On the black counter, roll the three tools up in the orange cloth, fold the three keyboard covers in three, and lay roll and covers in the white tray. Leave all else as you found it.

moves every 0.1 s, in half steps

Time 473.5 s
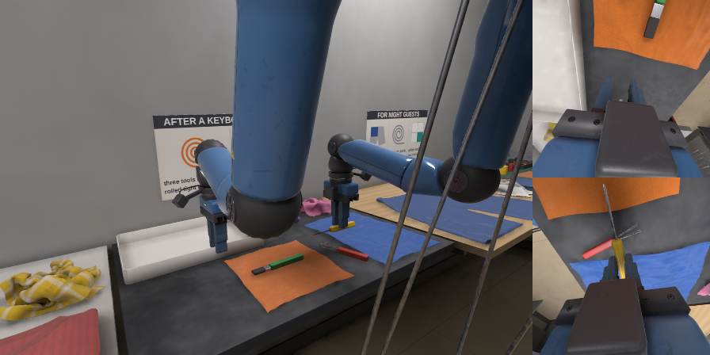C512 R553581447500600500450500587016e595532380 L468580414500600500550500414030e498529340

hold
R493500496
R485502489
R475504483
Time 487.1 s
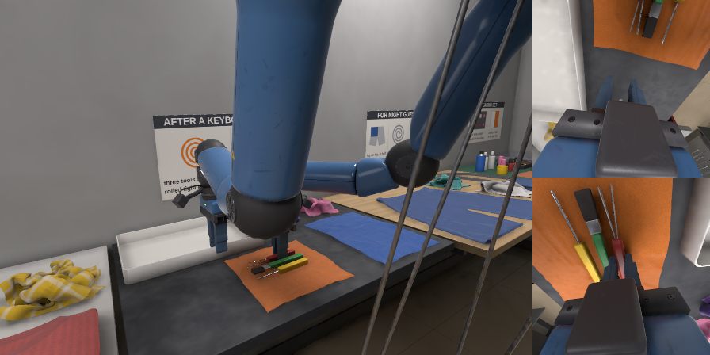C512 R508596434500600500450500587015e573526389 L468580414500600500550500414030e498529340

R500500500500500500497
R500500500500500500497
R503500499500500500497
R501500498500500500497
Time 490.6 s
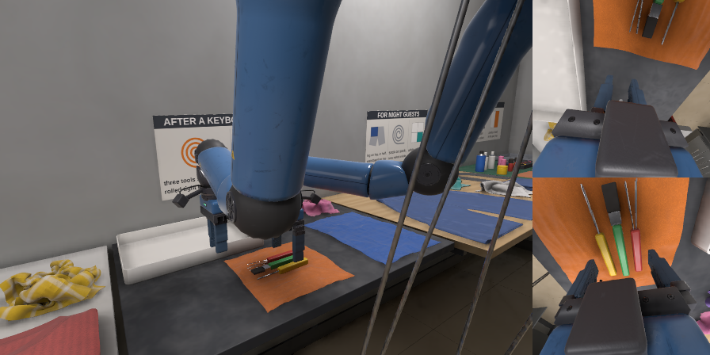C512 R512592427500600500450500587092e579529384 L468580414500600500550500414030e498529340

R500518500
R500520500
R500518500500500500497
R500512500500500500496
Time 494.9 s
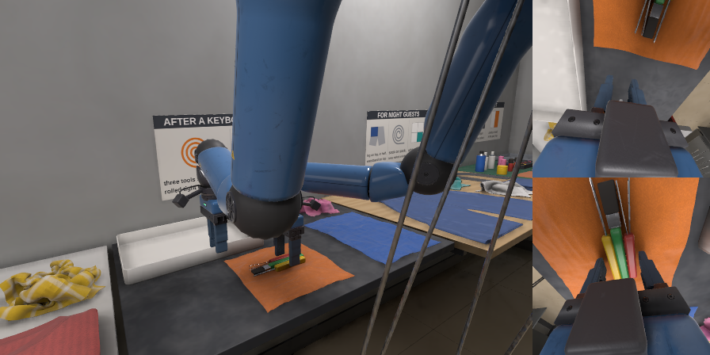C512 R512596427500600500450500587060e578529384 L468580414500600500550500414030e498529340

R501472510500500500497 L505502507500500500506
R501472519 L510506515
R501478531 L515508525
R501490542 L521512535
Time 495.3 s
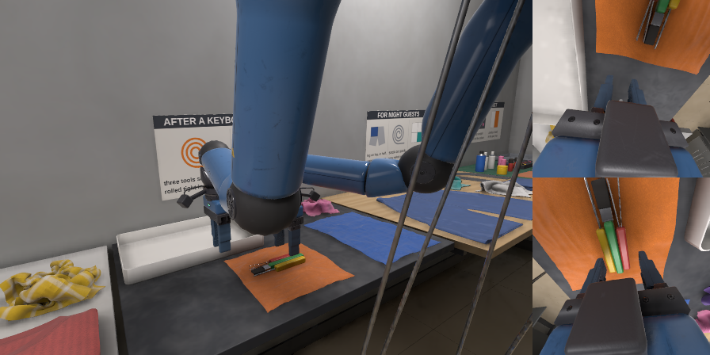C512 R512590432500600500450500587060e577528386 L470581417500600500550500414030e498528343

R501500549 L526516543
R499502553502500501497 L528516547
R499502553 L528516544
R500504548500500500497 L525516540
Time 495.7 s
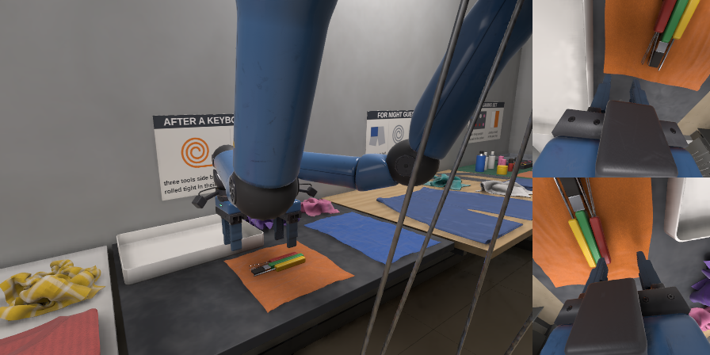C512 R512590442500600500450500587054e574525392 L476584426500600500550500414036e498525350

R498506543 L523518536
R500508532500500500497 L516520528
R502512520 L512522519
R499514509502500501497 L507522508
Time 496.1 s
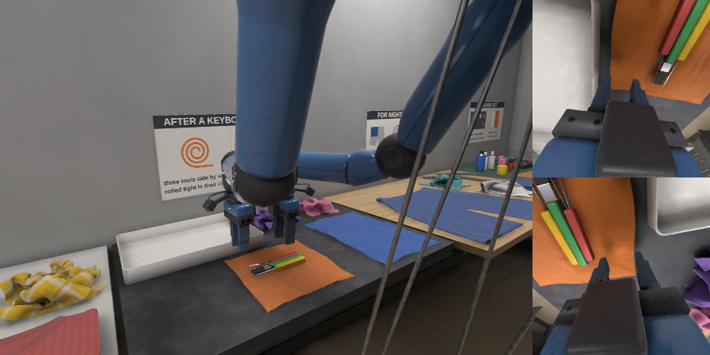C512 R512592451500600499450501587048e571523398 L480589434500600500550500414036e499523356

R499516502 L502524501
R500516500501500498497 L501524498
R501516498 L501524498
R498514499500500500497 L500522500
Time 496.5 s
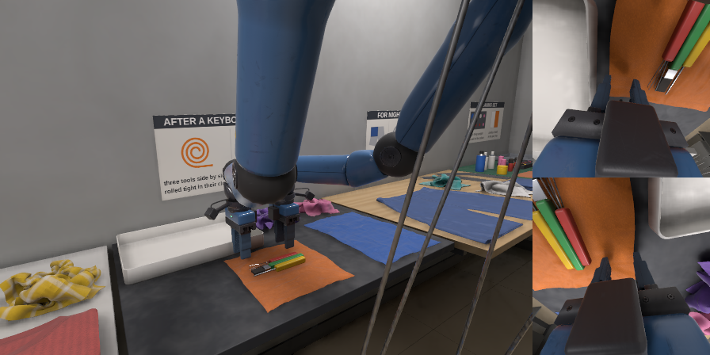C512 R512596451501600500450500587042e570522398 L481595434500600500550500414036e499522357

R500512500 L499518502
R500508500500500500497 L500512500
R500504500 L500508500
hold
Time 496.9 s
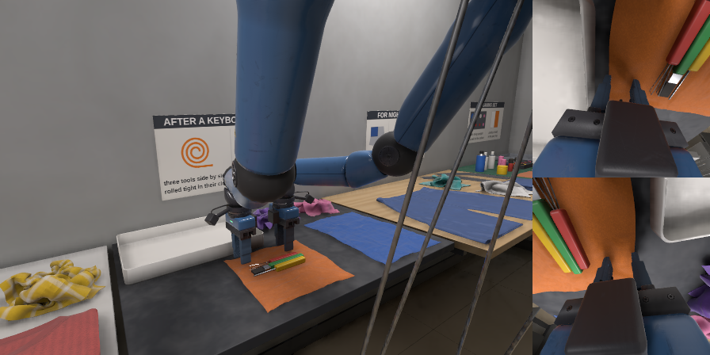C512 R512598451500600500450501587036e569522399 L480598434500600500550500414036e498522358

hold
hold
R500504500 L501504498
R500506500 L501506498
hold
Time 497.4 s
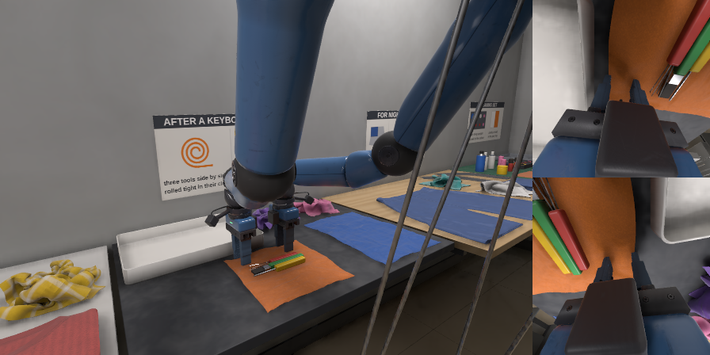C512 R512599451500600500450500587036e569522399 L481599434500600500550500414036e498522358

R501500498
hold
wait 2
R500502500 L500502500
R500504500 L500504500
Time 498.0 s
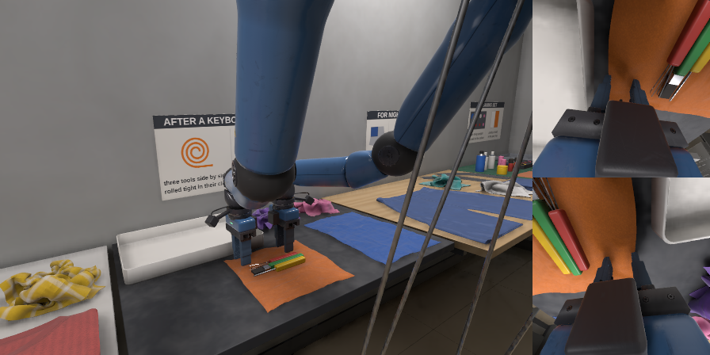C512 R512599451500600500450500587036e569522399 L481599434500600500550500414036e498521358

hold
hold
R501504498500500500495 L500504500500500500495
L501504498
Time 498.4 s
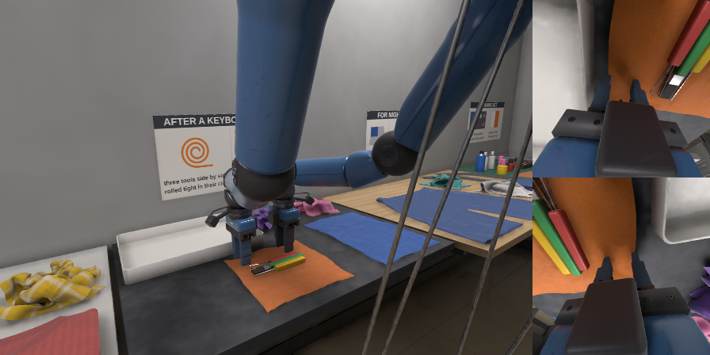C512 R512599451500600500450500587036e569522399 L481599434500600500550500414036e498521358

R502504497500500500494 L502504497500500500494
R503504495 L502504497
R503504495500500500494 L502504497500500500494
L503504495
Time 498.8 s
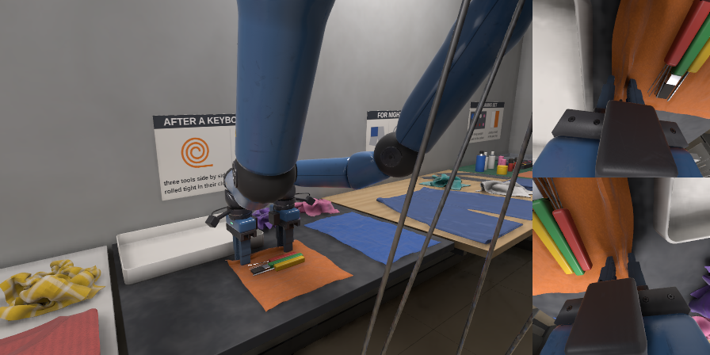C512 R512599450500600500450500587024e570522398 L481599433500600501550501414025e499522357

R502504497498500499495 L501504494498500499495
R503504495 L501504494
R505504496500500500496 L502504497500500500496
L503504495
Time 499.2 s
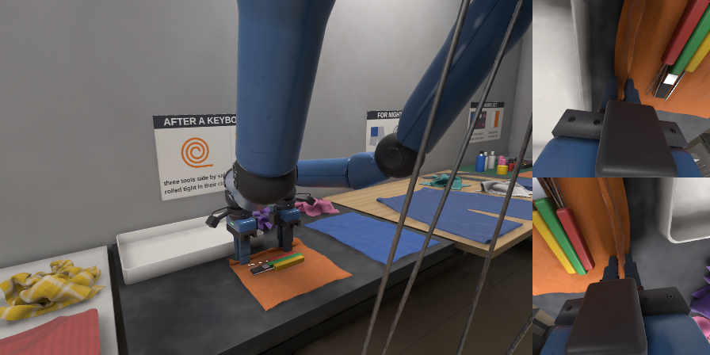C512 R512599450500600500450500587015e570523397 L481599433500600500550500414016e499522357

R503504495500500500496 L503504495498500499496
R503504495 L503504495
R503504495498500499497 L503504495500500500497
L503504495
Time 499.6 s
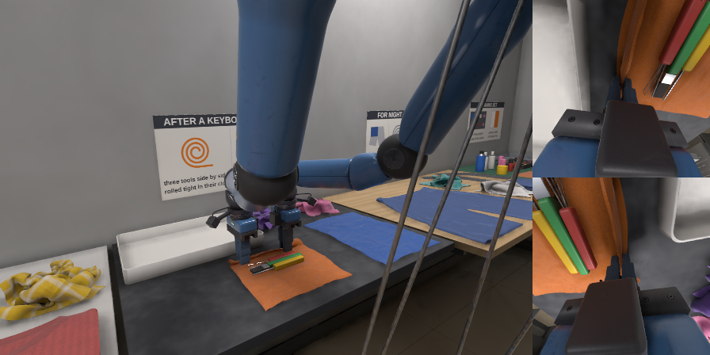C512 R513599449500600500450500587008e571523397 L482599432500600501550500414009e499523356

R505504496500500500497 L501504494498500499497
L501504494
R503504495 L503504495
R503504495 L503504495
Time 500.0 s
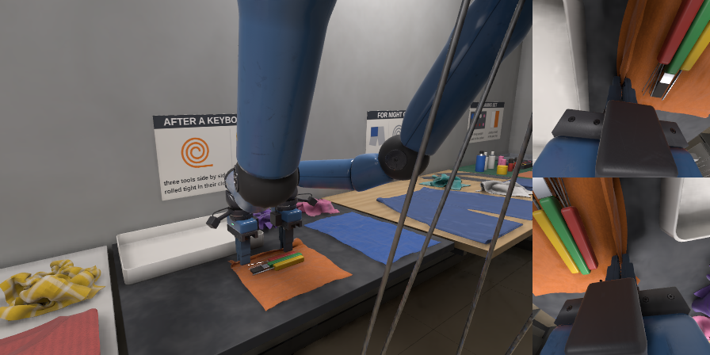C512 R513599448499600501450499587006e572524396 L482599431500600500550500414007e499523355

hold
hold
hold
R504502498 L502502497502500501500
R504498498502500501500 L503498495503500502500
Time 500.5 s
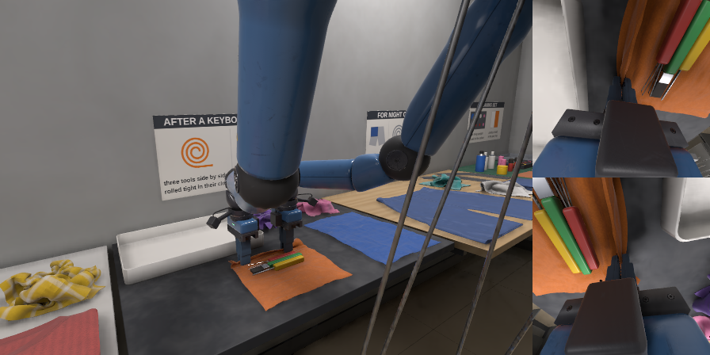C512 R513599448499600500450499587006e572524396 L482599431500600500550500414007e499524354

R502492497505500503500 L502492492504500505500
R503486495509500505500 L504486493508500507500
R504480493512500507500 L504482493512500507500
R507478492514500508500 L505478491514500508500
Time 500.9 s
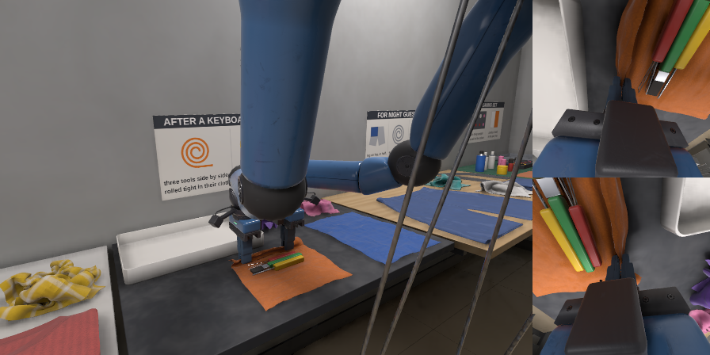C512 R514596447496600507450492586006e576527391 L483596430496600507550508414007e502526348

R505478491516500509500 L506478490516500509500
R506480490517500510500 L505480487517500510500
R506484490520500509500 L507484488517500510500
R507486488519500511500 L507486488519500511500
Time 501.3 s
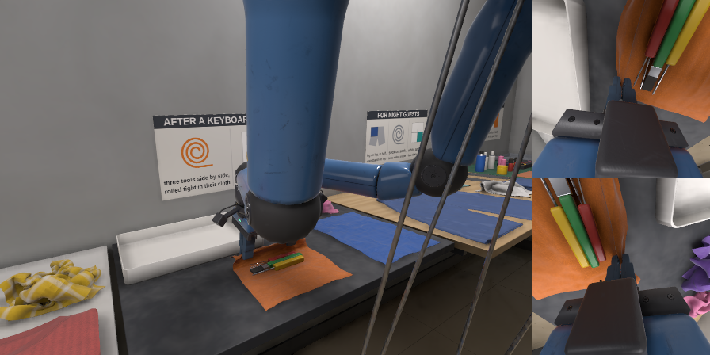C512 R515592445489597520452477584006e584530383 L484592427488597520549523416007e505530337

R507488488519500511500 L507488488519500511500
R508490486519500511500 L507490488519500511500
R508492486519500511500 L507492488519500511500
R507492488519500511500 L508492486519500511500
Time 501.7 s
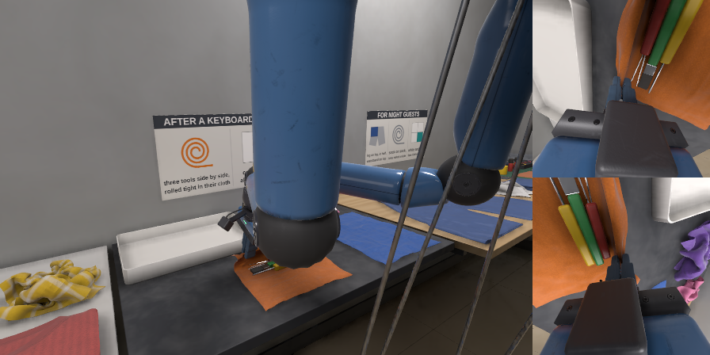C512 R517590442480592534454461580006e593532375 L486590425480592534546539420007e507532325

R507494488517500510500 L508494486517500510500
R508496486517500510500 L508496486517500510500
R508498486519500511500 L507498488519500511500
R508500486519500511500 L507500488519500511504
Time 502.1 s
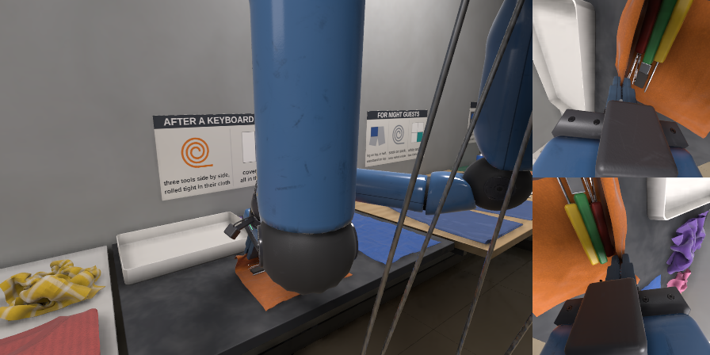C512 R518589439473584546458446573006e602533369 L487589422473584546542554427006e508533315

R508502486519500511500 L508502486519500511500
R508502486519500511500 L508502486519500511500
R507504488519500511500 L508504486519500511500
R507506488517500510500 L505506487519500511504
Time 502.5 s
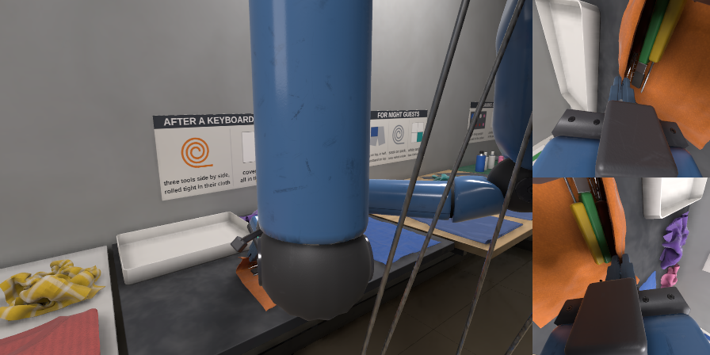C512 R520589436466574558463433564006e610532365 L489589419466574558537567436003e508532306

R509508489516500509500 L504508489516500509500
R508508491514500508500 L504508489514500508504
R504506493510500506500 L504506493510500506500
R502504497507500504500 L503504495505500503500
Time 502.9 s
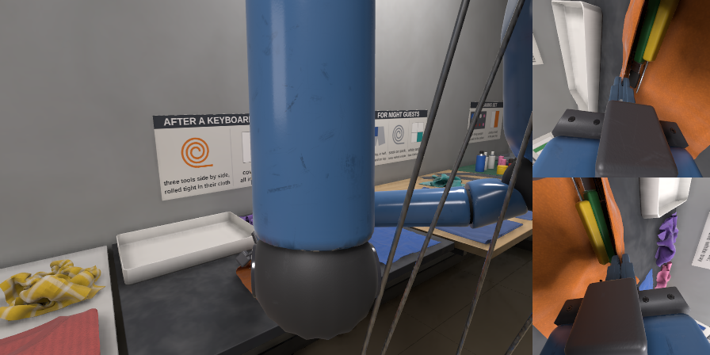C512 R521591434462565565468424557006e614532364 L490591417462565566533576444002e507532301

hold
hold
hold
hold
R499496502500500500512
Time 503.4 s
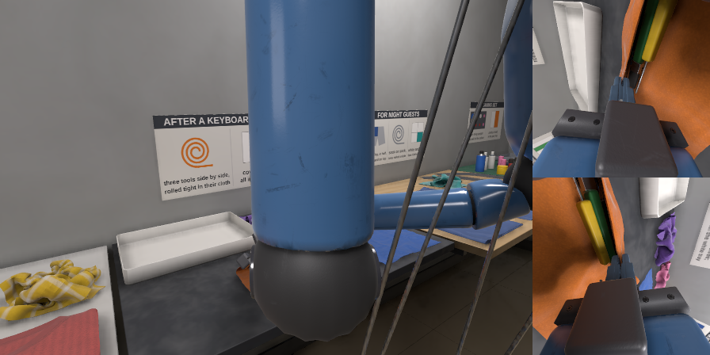C512 R521591434461564566468423556006e614532364 L491591416462565566533576444002e507532301

hold
R500496504
R500494504
L500500500
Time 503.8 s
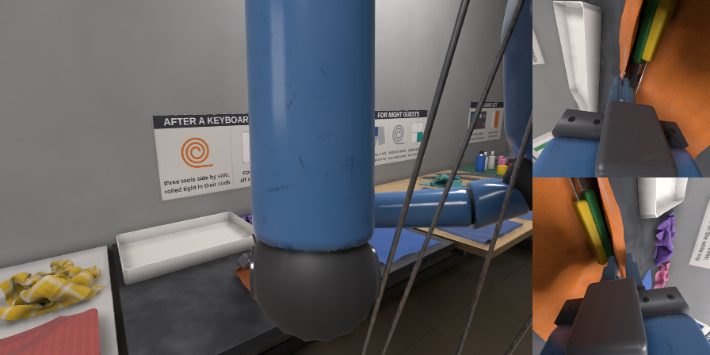C512 R521590435461564566468423556018e614532364 L491591416462565566533576444002e507532301

hold
L500500500502500501500
hold
hold
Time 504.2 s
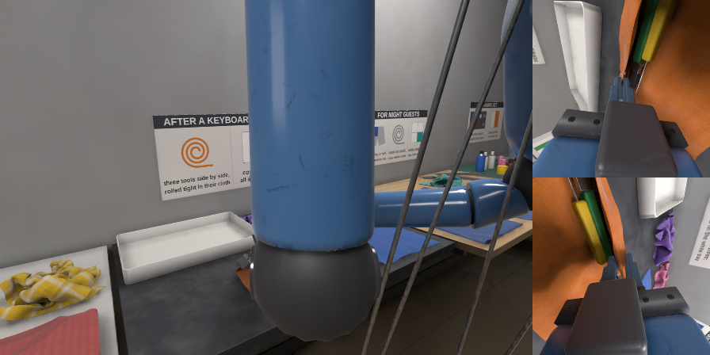C512 R521590435461564566468423556018e614532364 L491591416462564566532577444002e507532301

hold
R501496498499500497500
R503492495497500498500
R504486489495500497500
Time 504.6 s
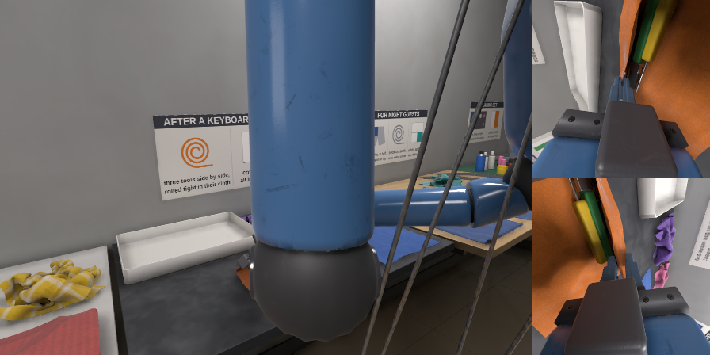C512 R521589434462565566467424556018e614532364 L491591416462564566532577445002e507532301

R508482486491500495540
R505482487486500492540
R502486489481500489540
R496492495478500487540
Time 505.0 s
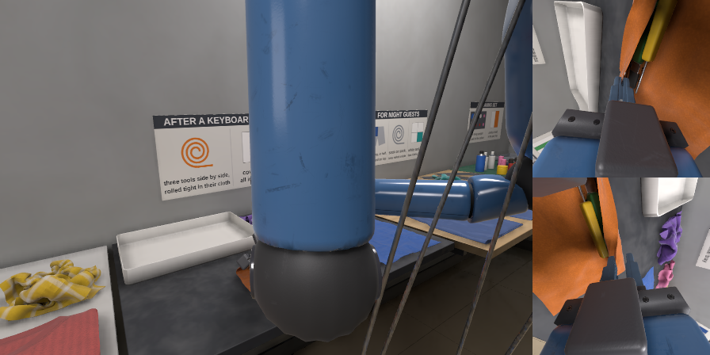C512 R523585431466574558463433564026e614532364 L491591416462564566532577445002e507532301

R492496498474502485540
R491498499472500484537
R490498501472500484500
R490498501472500484500
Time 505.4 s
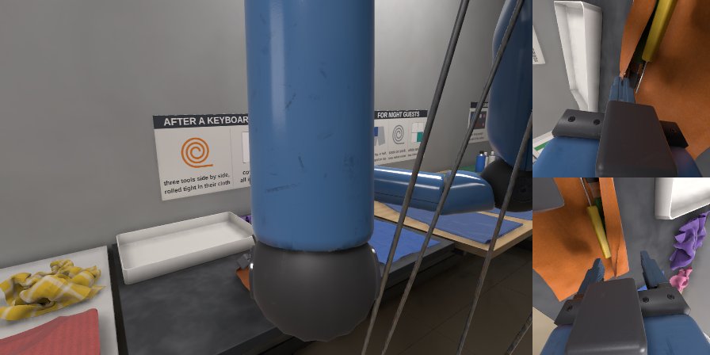C512 R521585431476588542456452576074e605533368 L491591416462564566532577445002e507532301

R491498499472500484500
R491498499472500484500
R491496499472500484500
R491494499474500485500
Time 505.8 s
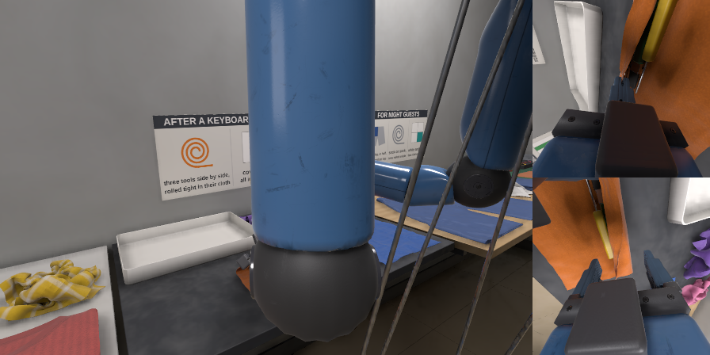C512 R519584431487597522452475584078e593532375 L491591416462564566532577445002e507532301

R491494499474500485500
R494496499476500486500
R496496500479500488500
R496496500484500491500
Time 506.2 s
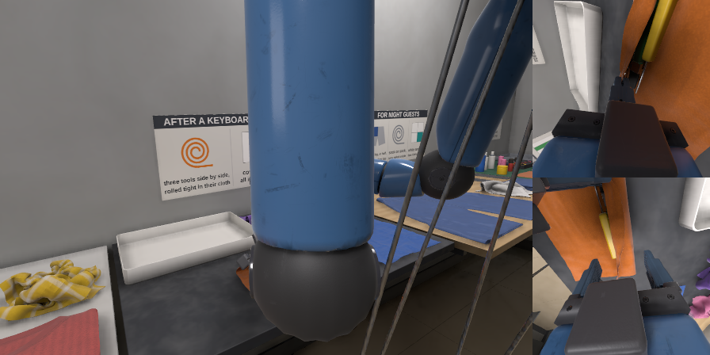C512 R517583431497600504450495586078e584530382 L491591416462564566532577445002e507532301

R496496500491500495500
hold
hold
hold
L500496500500500500516
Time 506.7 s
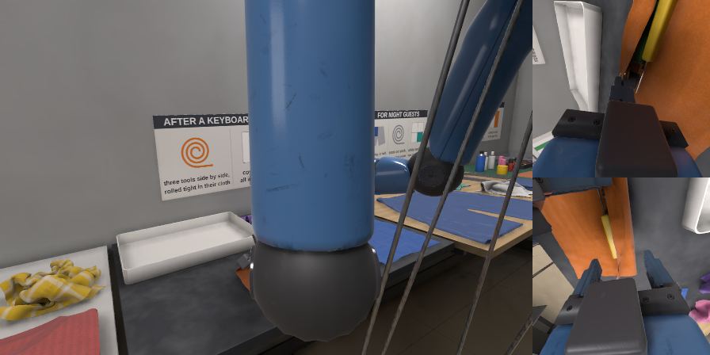C512 R517583431500600500450500587078e581529384 L491591416462564566532577445002e507532301

L499496502
L498496503
L498496503
L499496502
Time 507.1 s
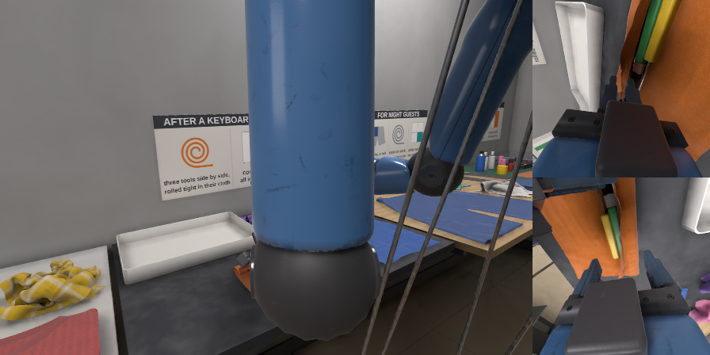C512 R517583431500600500450500587078e581529384 L490590417462564566532577445018e507532301

hold
hold
hold
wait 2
L502496497498500499500
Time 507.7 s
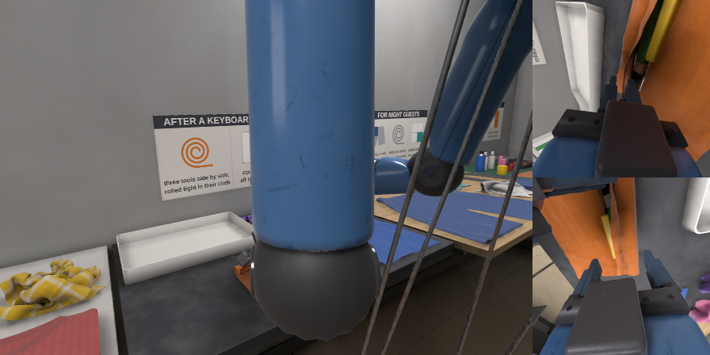C512 R517583431500600500450500587078e581529384 L490590417462564566532577444018e507532301

L504492493497500498500
L506486490493500496500
L507482488491500495540
L505484487486500492540
